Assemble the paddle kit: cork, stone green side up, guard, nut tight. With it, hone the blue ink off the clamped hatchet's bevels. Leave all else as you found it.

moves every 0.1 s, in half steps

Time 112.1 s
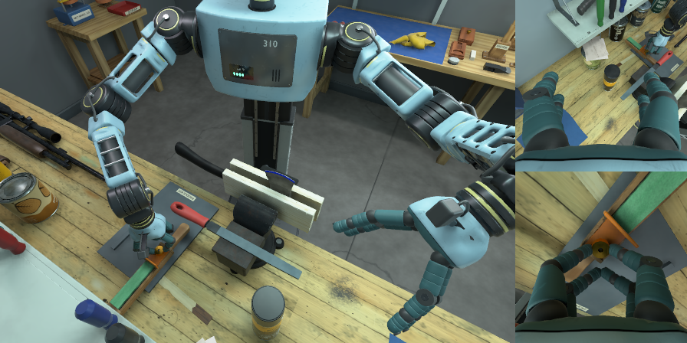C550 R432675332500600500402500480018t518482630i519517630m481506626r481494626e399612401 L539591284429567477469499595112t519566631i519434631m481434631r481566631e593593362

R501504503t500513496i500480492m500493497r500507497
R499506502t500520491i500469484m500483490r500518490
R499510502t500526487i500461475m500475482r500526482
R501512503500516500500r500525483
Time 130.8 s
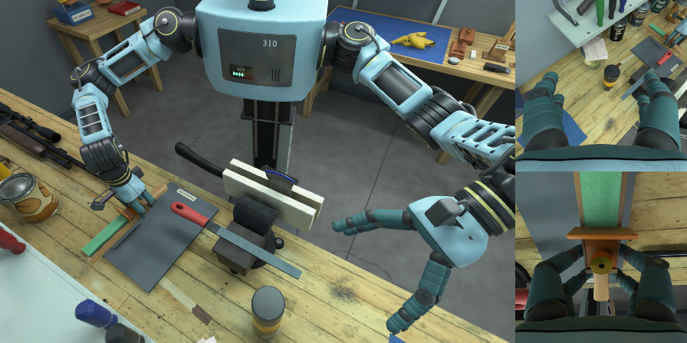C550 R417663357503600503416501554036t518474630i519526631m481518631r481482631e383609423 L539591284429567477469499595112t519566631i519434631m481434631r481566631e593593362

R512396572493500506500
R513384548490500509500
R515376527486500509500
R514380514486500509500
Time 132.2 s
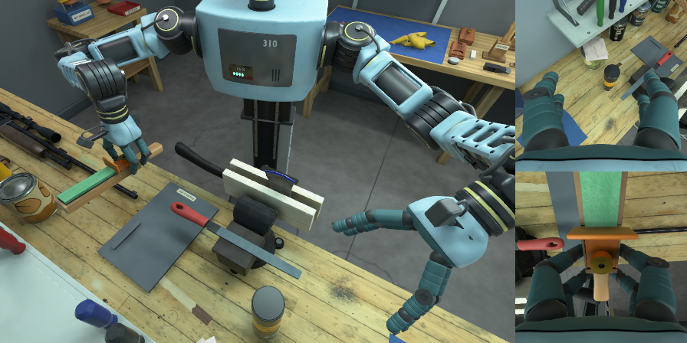C550 R420628365494599490416500554036t518474630i519526631m481518631r481482631e378597428 L539591284429567477469499595112t519566631i519434631m481434631r481566631e593593362

hold
B494503494
B484507483
B473513471
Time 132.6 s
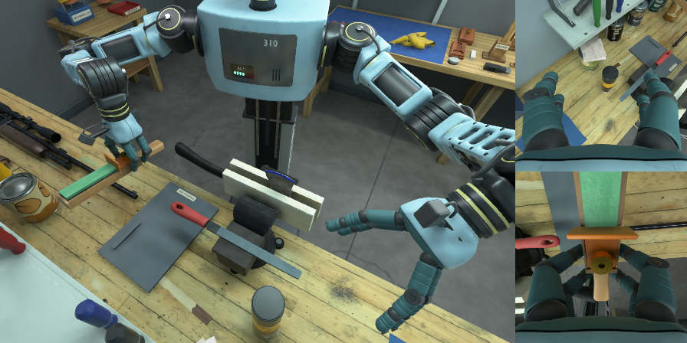C550 R420629370494599491418500557036t518474630i519526631m481518631r481482631e379597433 L535592286429567480472499596112t519566631i519434631m481434631r481566631e593593363

B463519460
B454524451
B447527444
B443529439
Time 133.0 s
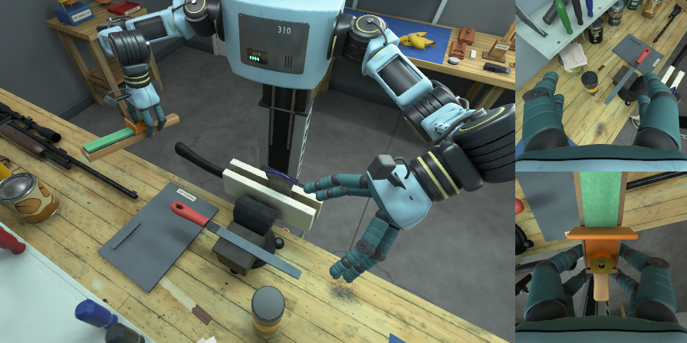C550 R424628403493599491427501569036t518474630i519526631m481518631r481482631e392596467 L526591302426567490486500599112t519566631i519434631m481434631r481566631e593593368

R503498499497500501500 B442530437
B443530437
B445529440
B449526446
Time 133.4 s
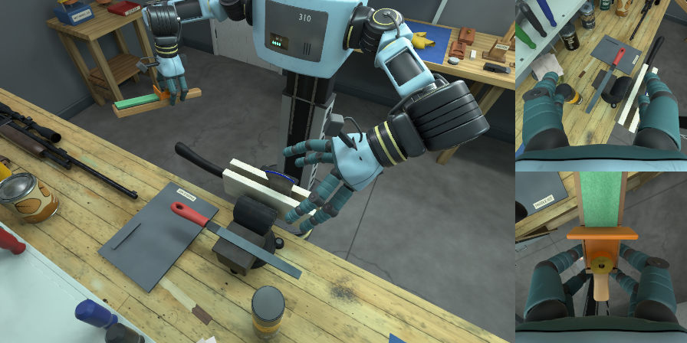C550 R435629439491599492441501581036t518474630i519526631m481518631r481482631e415597508 L516591321426567504505499600112t519566631i519434631m481434631r481566631e594593373

B456522453
B466518463
B476512473
B487506486
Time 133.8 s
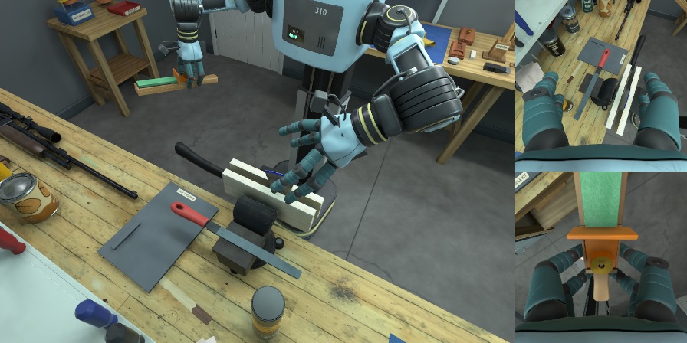C550 R444628457490599493449501586036t518474630i519526631m481518631r481482631e433597531 L513591332426567511515500599112t519566631i519434631m481434631r481566631e595592377

hold
hold
hold
hold
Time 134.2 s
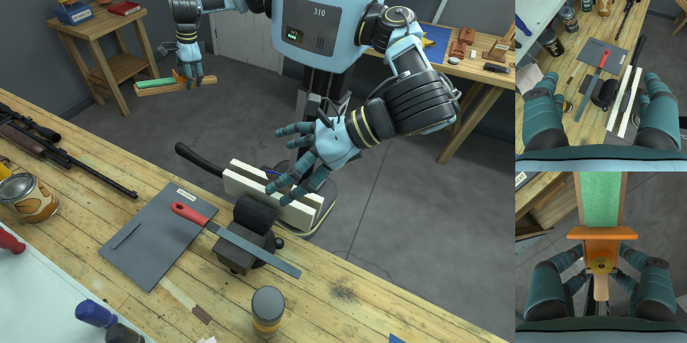C550 R443629457491599493449501586036t518474630i519526631m481518631r481482631e434597533 L512592331427567511515499599112t519566631i519434631m481434631r481566631e595592377

R506494507
hold
hold
hold
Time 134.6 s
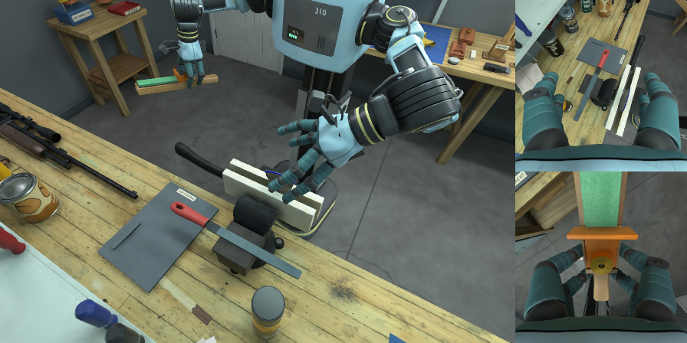C550 R444628457490599493449501586036t518474630i519526631m481518631r481482631e434596533 L513591332427567511515499599112t519566631i519434631m481434631r481566631e596593377

hold
hold
hold
Rt500529488i500455473r500541473
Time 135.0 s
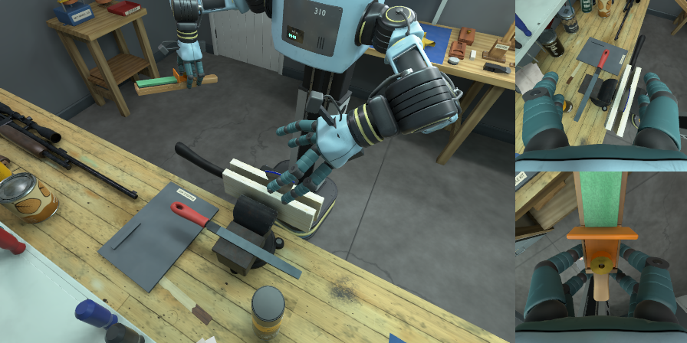C550 R443629457490599493449501586036t518474630i519526631m481518631r481482631e434596533 L513591332427567511515499599112t519566631i519434631m481434631r481566631e596593377

hold
hold
hold
hold
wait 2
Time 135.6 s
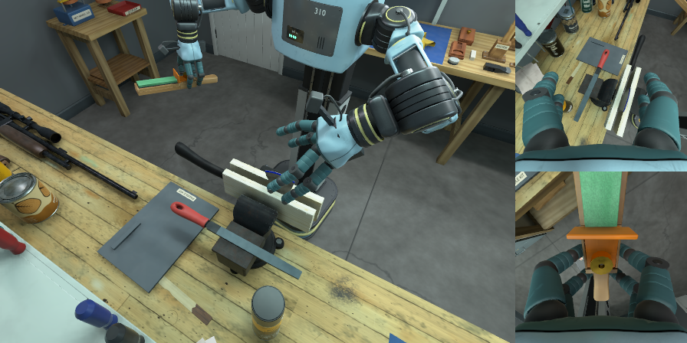C550 R443629457490599493449501586036t518474630i519526631m481518630r481482631e434596533 L513591332427567511515499599112t519566631i519434631m481434631r481566631e596593377

Re498492499
Re497476503
Re496462505
Re496452511
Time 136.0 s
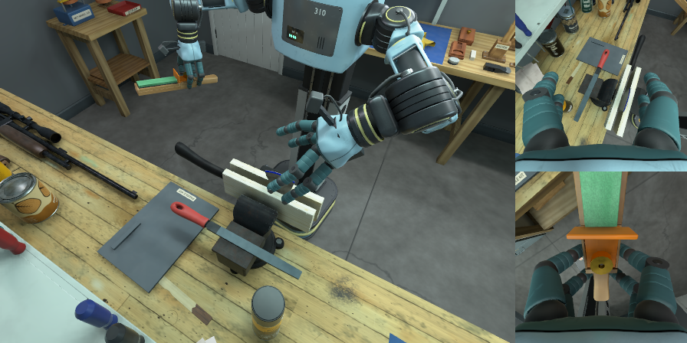C550 R443629457490599493449501586036t518474630i519526631m481518630r481482631e434593534 L513591332427567511515499599112t519566631i519434631m481434631r481566631e596593377

Re497454507
Re498452506
Re498456506
R504496500498500499500e499462504
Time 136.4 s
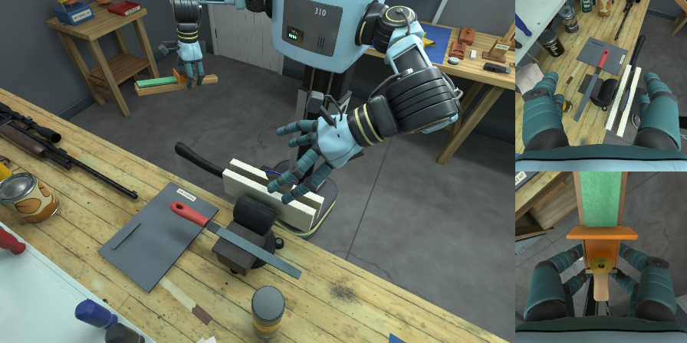C550 R443629457490599493449501586036t518474630i519526631m481518630r481482631e433586535 L513591332427567511515499599112t519566631i519434631m481434631r481566631e596593377

R517492485492502493500e499474497 Le498496499
R532488468484504485500
R552482445476504475500
R570476427468506468500
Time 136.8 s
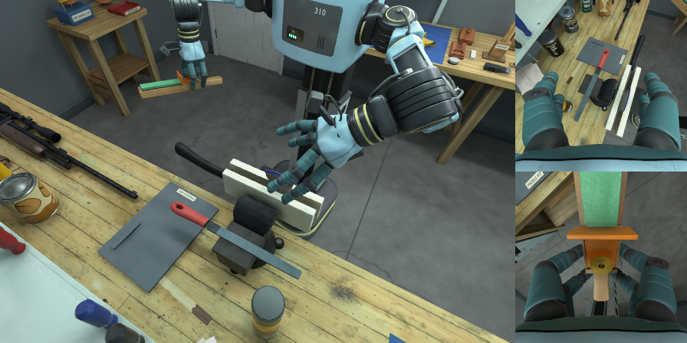C550 R449627451500599485452513587036t518474630i519526631m481518630r481482631e433582534 L513591332427567511515499599112t519566631i519434631m481434631r481566631e596592377

R585470411463508459500
R594466404459510451500
R597460403459512447500
R597456408460514443500
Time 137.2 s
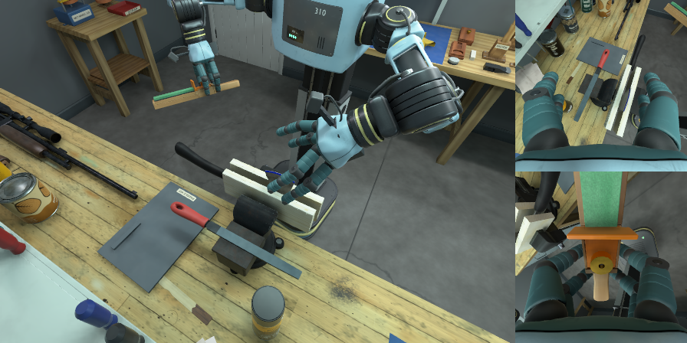C550 R465622435524590464465543583036t518474630i519526631m481518630r481482631e432584529 L513591332427567511515499599112t519566631i519434631m481434631r481566631e596592377

R596452411461516441500e497518471
R592448416464516440500e498516467
R585442422466516439500
R579438426471518439500
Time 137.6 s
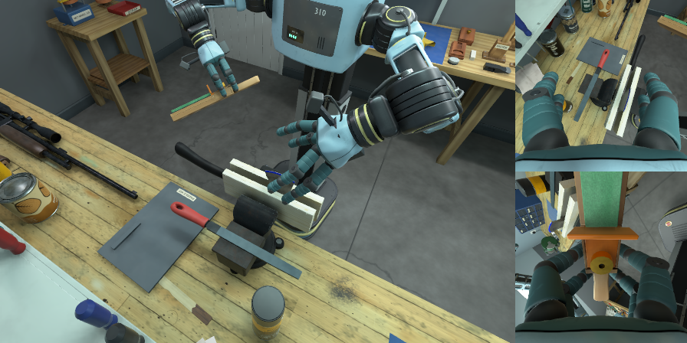C550 R480613420548569445491566575036t519474630i519526631m481518630r481482631e431587523 L513591332427567511515499599112t519566631i519434631m481434631r481566631e596592377

R571434431473520438500
R565432435476520436500
R556432441476520436500
R548432444479520435500
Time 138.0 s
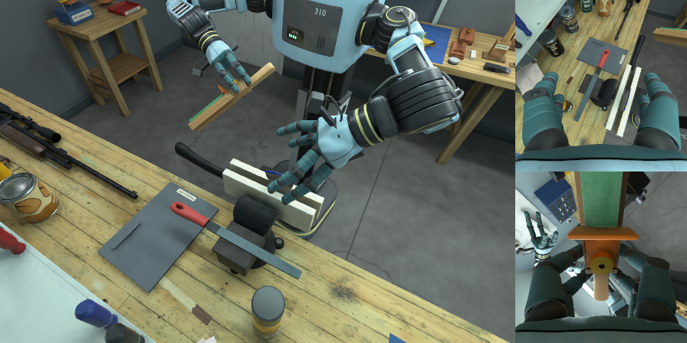C550 R491602408561541432524572565036t519474630i519526631m481518630r481482631e431591518 L513591332427567511515499599112t519566631i519434631m481434631r481566631e596592377

R539432447481520434500
R531432450483520435500
R521434452486520434500
R515436457486520434500
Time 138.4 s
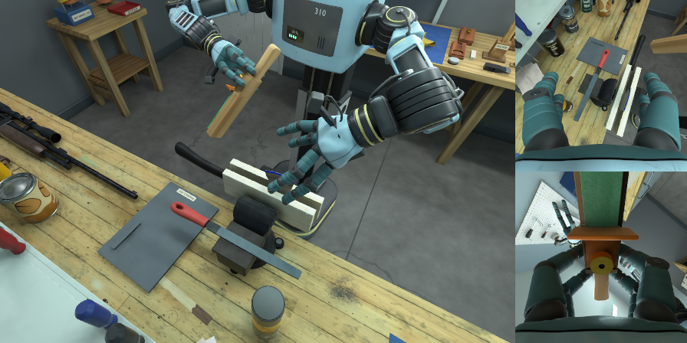C550 R496590399563511423557562555036t519474630i519526631m481518630r481482631e433596512 L513591332427567511515499599112t519566631i519434631m481434631r481566631e596592377

R506440459487520435500
R498446462490520434500
R491452464492520434500
R486456466492520434500
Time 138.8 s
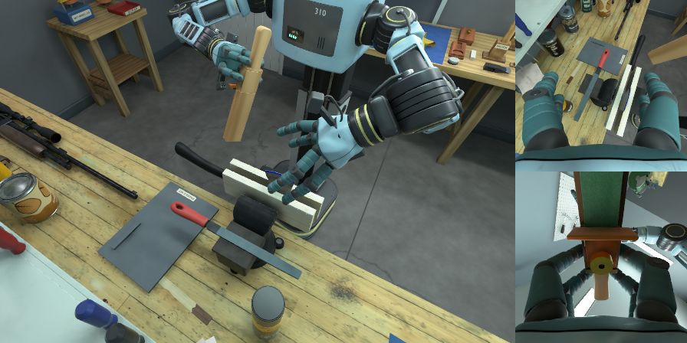C550 R496581392553485416582537544036t519474630i519526631m481518630r481482631e434601507 L513591332427567511515499599112t519566631i519434631m481434631r481566631e596592377

R480462468492522434500
R473468472494522435500
R465478473496522436500
R462486476496522434500
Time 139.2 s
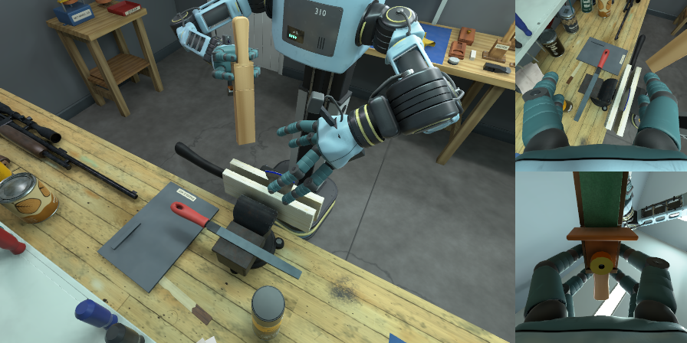C550 R490576386532466412594505533036t519474630i519526631m481518630r481482631e437606503 L513591332427567511515499599112t519566631i519434631m481434631r481566631e596592377

R457492478496524434500
R455498482496524436500
R452510485496526436500e535552473
R451518489496526436500e538552474
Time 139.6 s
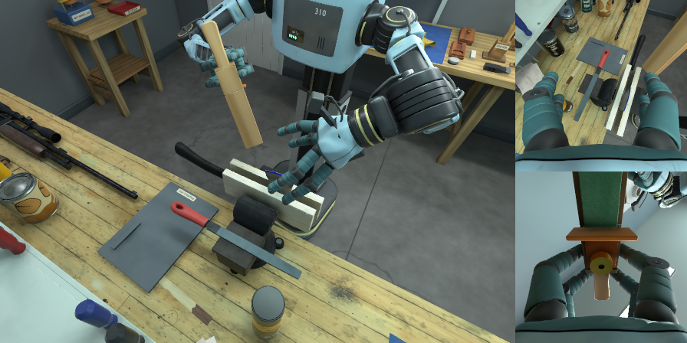C550 R482576383505457410593469520036t518474630i519526631m481518630r481482631e442614498 L513591332427567511515499599112t519566631i519434631m481434631r481566631e596592377

R449528493496528436500
R449534497496528436500
R451544504497530438500
R451550509496532440500
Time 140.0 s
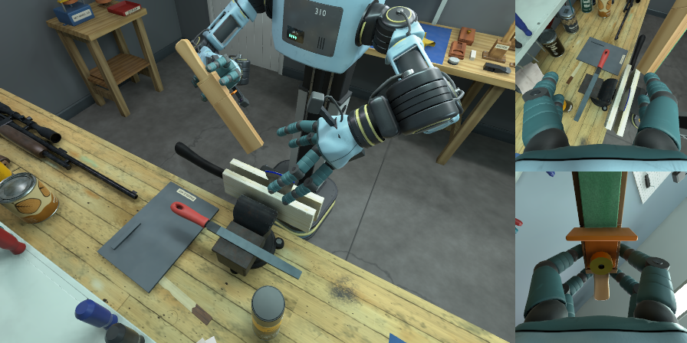C550 R473583382475459412578438507036t518474630i519526631m481518630r481482631e449623495 L513591332427567511515499599112t519566631i519434631m481434631r481566631e596592377

R457552511498532445500
R463548511498528452500
R472538510498522462500
R478528511499516471500
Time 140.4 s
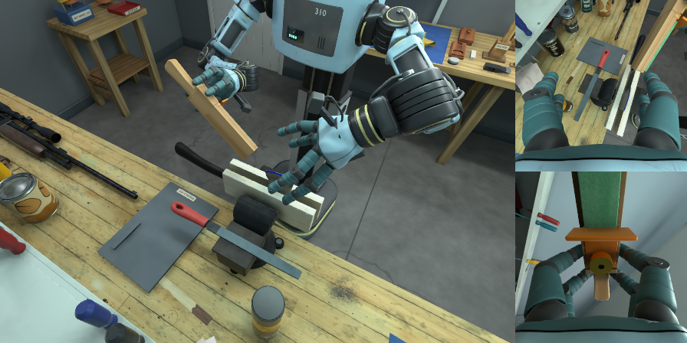C550 R466591383452468418560420496036t518474630i519526631m481518630r481482631e457631493 L513591332427567511515499599112t519566631i519434631m481434631r481566631e596592377

hold
R495506507
R499500504499502497500
hold
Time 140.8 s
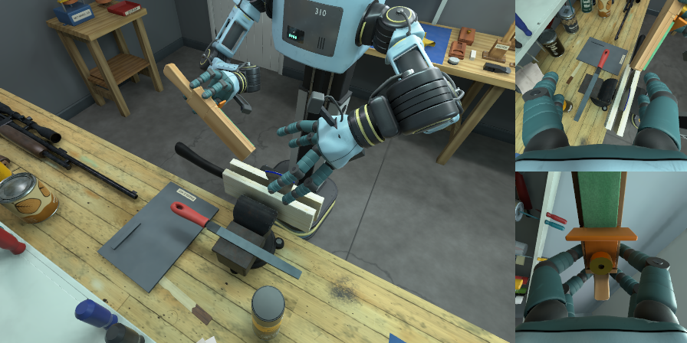C550 R465593383448471420556417495036t518474630i519526631m481518630r481482631e459632492 L513591332427567511515499599112t519566631i519434631m481434631r481566631e596592377

R500496504499500497500
R500496504
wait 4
R499496504
hold
hold
